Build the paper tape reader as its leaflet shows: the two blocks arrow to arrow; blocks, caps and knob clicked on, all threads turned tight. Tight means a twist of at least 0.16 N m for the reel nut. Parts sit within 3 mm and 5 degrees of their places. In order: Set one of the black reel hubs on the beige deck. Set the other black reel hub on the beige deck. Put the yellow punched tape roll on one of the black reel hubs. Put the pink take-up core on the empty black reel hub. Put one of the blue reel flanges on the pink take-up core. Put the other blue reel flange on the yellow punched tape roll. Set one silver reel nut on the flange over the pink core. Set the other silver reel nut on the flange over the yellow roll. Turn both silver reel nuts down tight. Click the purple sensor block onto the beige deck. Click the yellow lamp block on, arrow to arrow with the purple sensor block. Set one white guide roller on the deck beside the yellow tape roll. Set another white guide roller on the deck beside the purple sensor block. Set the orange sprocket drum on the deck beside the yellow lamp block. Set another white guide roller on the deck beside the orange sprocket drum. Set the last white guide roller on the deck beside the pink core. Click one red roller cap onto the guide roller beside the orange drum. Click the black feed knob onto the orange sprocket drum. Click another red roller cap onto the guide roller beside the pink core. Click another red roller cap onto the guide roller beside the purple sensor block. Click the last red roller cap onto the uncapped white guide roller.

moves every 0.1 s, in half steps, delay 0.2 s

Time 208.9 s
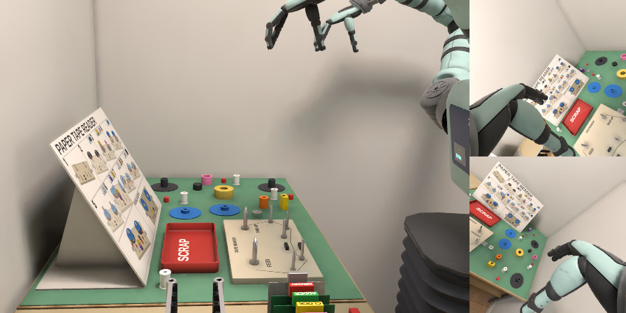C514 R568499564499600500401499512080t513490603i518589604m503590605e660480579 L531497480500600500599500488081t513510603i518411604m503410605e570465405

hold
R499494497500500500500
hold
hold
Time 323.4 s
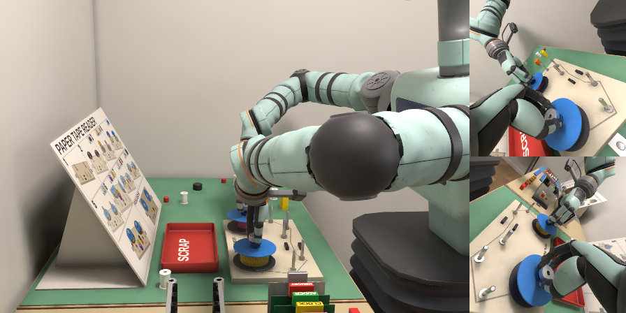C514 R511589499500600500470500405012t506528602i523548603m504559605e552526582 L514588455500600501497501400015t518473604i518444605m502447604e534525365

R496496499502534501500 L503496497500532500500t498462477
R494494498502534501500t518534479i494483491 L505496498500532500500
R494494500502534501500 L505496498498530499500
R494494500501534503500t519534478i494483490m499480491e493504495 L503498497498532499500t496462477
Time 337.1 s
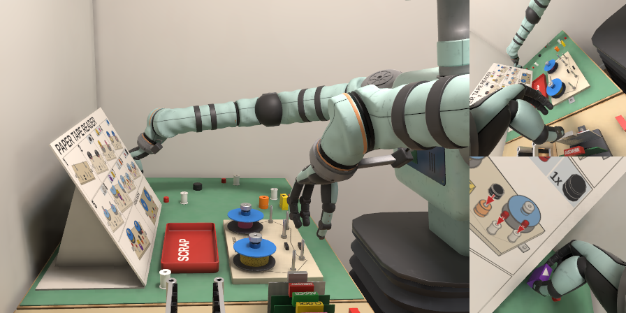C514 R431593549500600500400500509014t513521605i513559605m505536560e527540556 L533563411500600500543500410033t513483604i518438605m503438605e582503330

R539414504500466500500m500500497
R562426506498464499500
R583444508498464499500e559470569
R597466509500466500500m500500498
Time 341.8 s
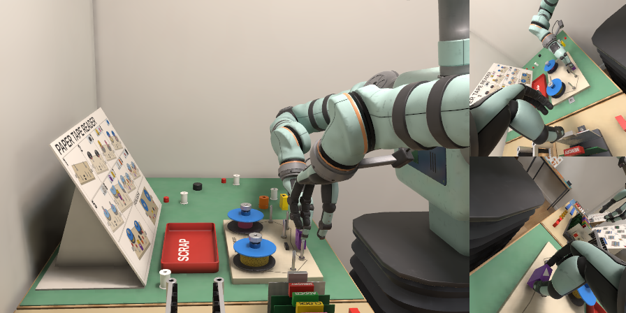C514 R539594474501600499510499400014t512521604i512558605m505538553e543551570 L533563410500600500543500410033t513483604i518438605m503438605e582503330

R502506501t505539480i507463480
R502516501
R502520501i507463480m500500499
R502526501
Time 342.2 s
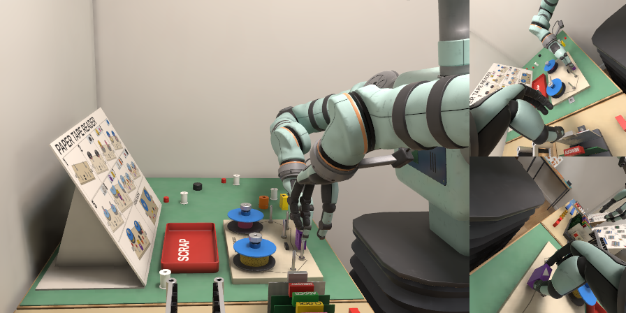C514 R539595474501600499510499400013t512522604i513558605m505538554e543552570 L533563410500600500543500410033t513483604i518438605m503438605e582503330

hold
hold
R499514502
R499504502
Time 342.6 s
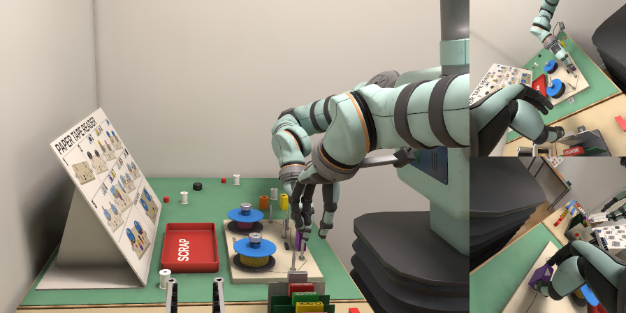C514 R540596474500600499510499400013t511522604i512557605m505538553e543553570 L533563411500600500543500410033t513483604i518438605m503438605e582503330

R500498500
R502492501
R501492503
hold
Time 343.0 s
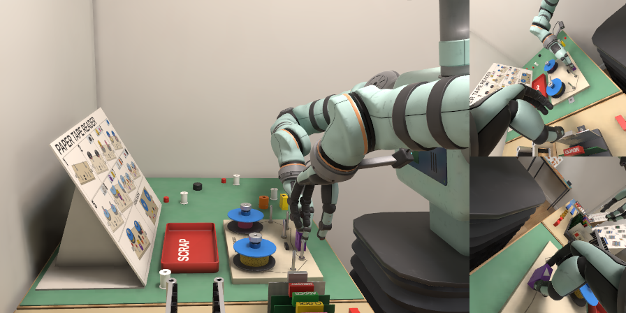C514 R539595474501600499510499400013t512521604i512557605m505538553e543552570 L533563410500600500543500410033t513483604i518438605m503438605e582503330

hold
Rt502521493i503480493
Rt501500500i500499500
Rt500499500i500501500
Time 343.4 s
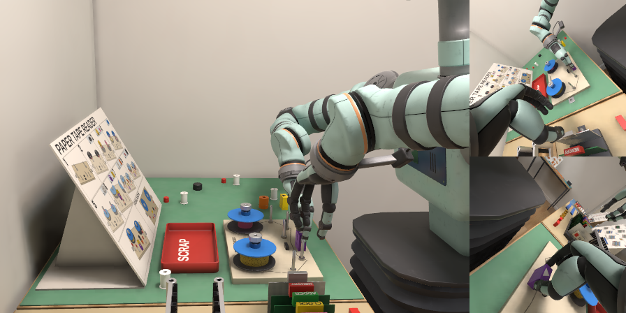C514 R539595474501600499510499400013t512522604i512557605m505538553e543552570 L533563410500600500543500410033t513483604i518438605m503438605e582503330

Rt500498500i500501500
Ri500501500
Rt500498500i500502500
Rt500497500i500503500
hold
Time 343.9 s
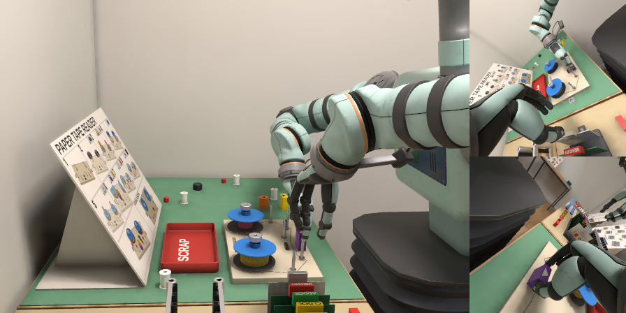C514 R539594474501600499510499400018t512519604i512561605m505538553e543551570 L533563410500600500543500410033t513483604i518438605m503438605e582503330

R502486501t500494500i500504500m500499503
R501464503t501496500i501502500m500500505
R490452520m500500506
R471452553500498500500t501500500m500500505
R458464578500496500500m500500505
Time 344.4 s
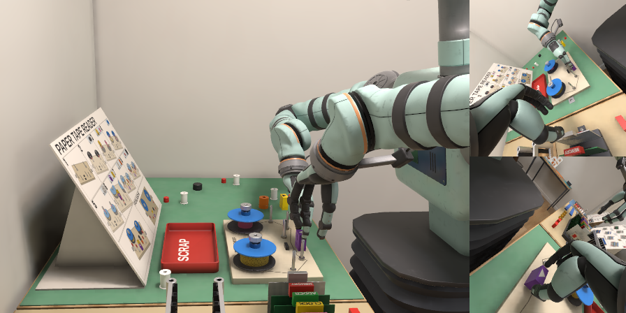C514 R539591475501600499510499400024t512514604i512565605m505537555e542549570 L533563410500600500543500410033t513483604i518438605m503438605e582503330

R452480589
R456494595500498500500
R465500600502496501500m500500501
R478502603502496501500
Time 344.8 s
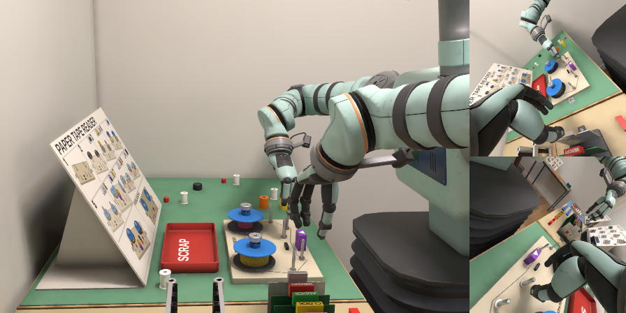C514 R531583490500600499511499401024t513514604i513565605m505537561e551535581 L533563410500600500543500410033t513483604i518438605m503438605e582503330

R495504603
R513508603502496501500
R528510602
R539512600
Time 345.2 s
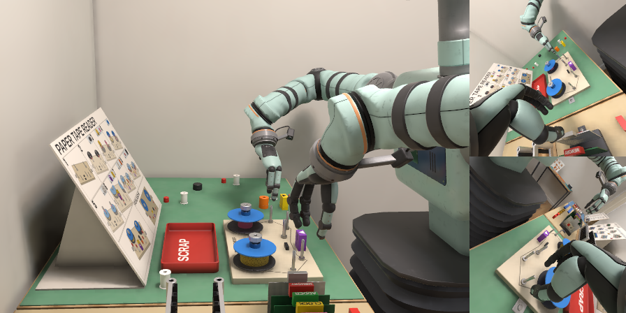C514 R526584513500600499513499401024t513514604i513565605m505537562e566523589 L533563411500600500543500410033t513483604i518438605m503438605e582503330

R542514597502496501500
R538518581
R529520558
R519516535
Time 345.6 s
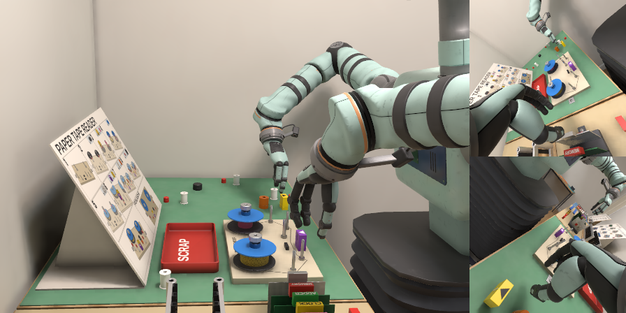C514 R533587535500600500515500401024t513514604i513565605m505537562e579504589 L533563411500600500543500410033t513483604i518438605m503438605e582503330

R510506514
R504498501500498500500
hold
hold
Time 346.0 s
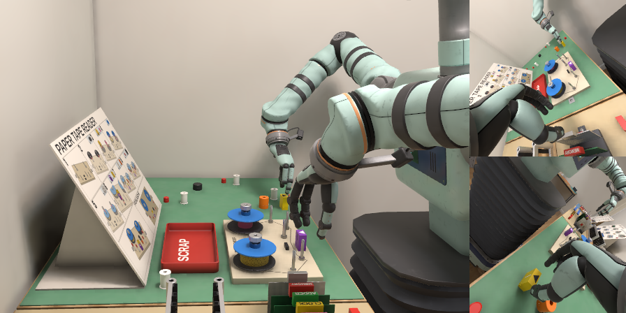C514 R537591544500600500516500401024t513514604i513565605m505537562e580499588 L533563411500600500543500410033t513483604i518438605m503438605e582503330

hold
hold
R503498499
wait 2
R503512499500502500500
R502526501
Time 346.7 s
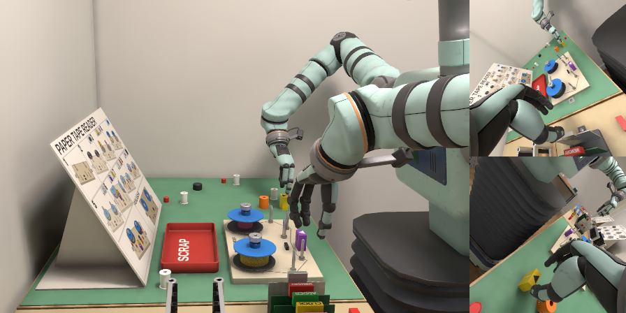C514 R537591543500600500517500401024t513514604i513565605m505537562e580499588 L533563411500600500543500410033t513483604i518438605m503438605e582503330

R502528501500502500500
R502524501t500502500i500497500
R502514501t500505500i500495500
hold
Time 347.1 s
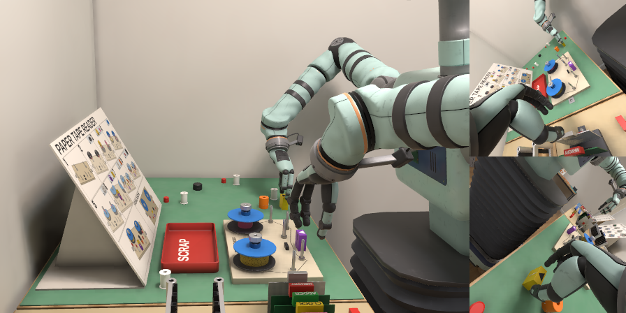C514 R537596543500600500516500401024t513514604i513565605m505537562e579504589 L533563411500600500543500410033t513483604i518438605m503438605e582503330

R503498499t500504500i500495500
Rt500503500i500495500
Rt500503500i500495500
R502494501t500501500i500498500
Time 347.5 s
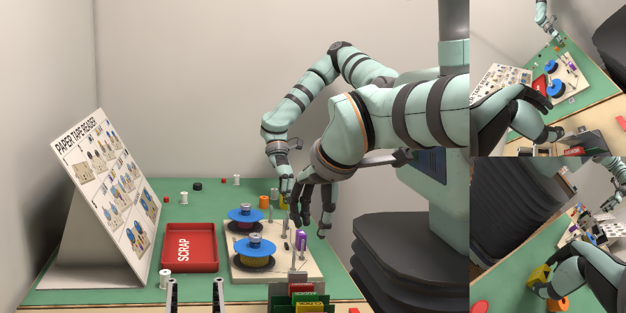C514 R537598544500600500515500401017t513518604i513560605m505537562e579506590 L533563411500600500543500410033t513483604i518438605m503438605e582503330

R502484501t500506499i500495498m500500499
R501470496t501510498i501491497m500500497
R501456481t501511498i501490497
R501450462500502500500t501511498i501490498m500500497
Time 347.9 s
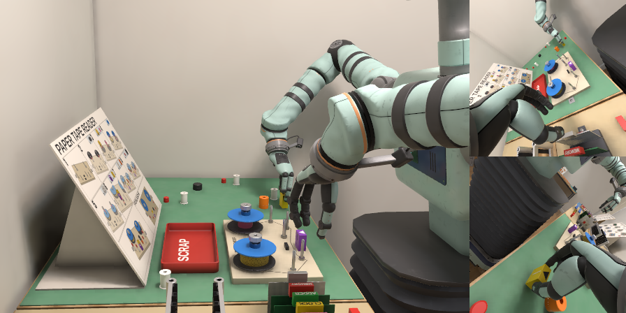C514 R537596544500600500515500401016t513519604i513558605m505537562e579504590 L533563411500600500543500410033t513483604i518438605m503438605e582503330

R499454435m500500497
R496460415500502500500
R495468404m500500497
R494476402500502500500
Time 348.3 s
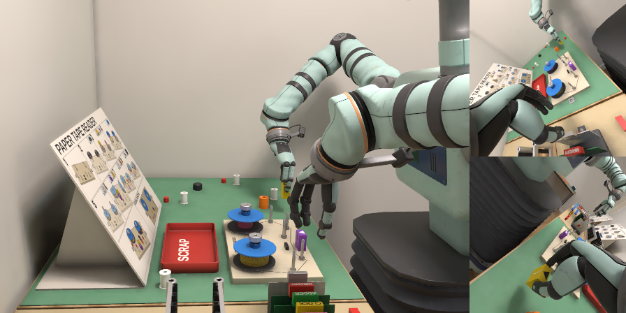C514 R536586533500600500514500401015t513520604i513557605m505537558e580500588 L533563410500600500543500410033t513483604i518438605m503438605e582503330

R494480402
R495480400498504499500m500500498
R496482398
R496484398
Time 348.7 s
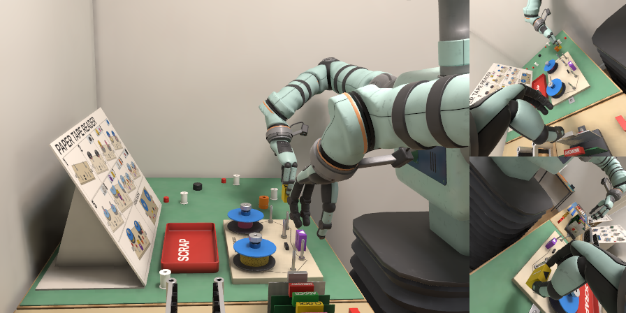C514 R534582511500600501513501401015t513520604i512557605m505537555e572518591 L533563411500600500543500410033t513483604i518438605m503438605e582503330

R496490398498504499500m500501498
R497500401
R498522409499504502500
R498540420
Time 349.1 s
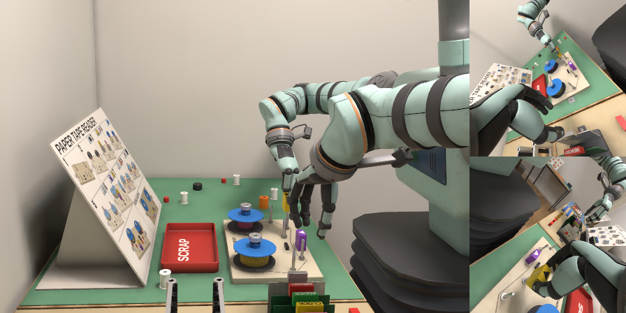C514 R533580488500600500511500401015t513520604i512557605m506538553e552535582 L533563410500600500543500410033t513483604i518438605m503438605e582503330

R499546451498502499500
R503542480
R503526497
hold
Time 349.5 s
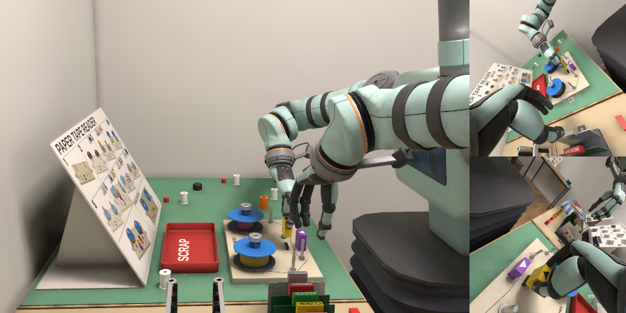C514 R532588474500600501510501401015t513520604i512557605m506538552e539548568 L533563410500600500543500410033t513483604i518438605m503438605e582503330

hold
hold
hold
hold
Rt500510498
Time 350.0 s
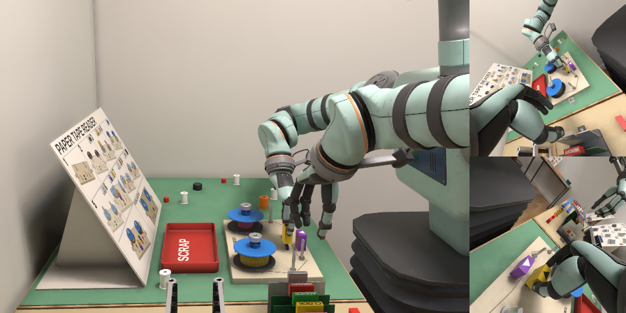C514 R532591473500600500510500400015t513520604i512557605m506538552e540550568 L533563410500600500543500410033t513483604i518438605m503438605e582503330

R503498503
hold
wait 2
R501504498
R501510498
